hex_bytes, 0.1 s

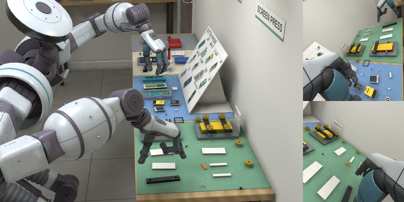R 24 750 1085, 0 100 2, 98 0 18, 83, tips 21 -13 152, 22 125 154, 8 54 93. L 1 676 1657, 0 100 0, -74 0 68, 33, tips 21 -31 153, 34 -84 155, 9 -85 155. Camera 838, -1 45 89, 100 2 0

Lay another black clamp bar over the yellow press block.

7F07F48C98008008004CA8008008008008008008008008008007FF800800800800B80800800800800800800800800800
